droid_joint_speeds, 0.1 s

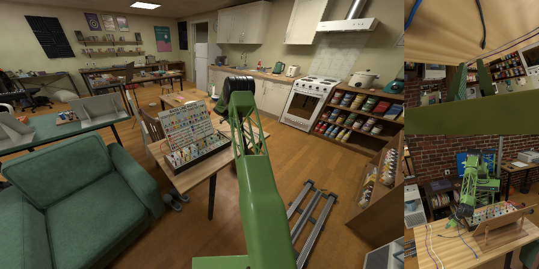R joints -1 54 76 -50 62 -61, 1028 -149 871, 0 -67 -74, 100 0 0, 22. Torso joints 554. Base. Head -2 35. Camera 28 192 1493, 82 -3 -57, -3 -100 0

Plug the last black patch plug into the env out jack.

[0.01, 0.08, -0.10, -0.11, 0.10, 0.06, 0.79, -0.003, 0.000, 0.000, 0.00, 0.00, 0.00]
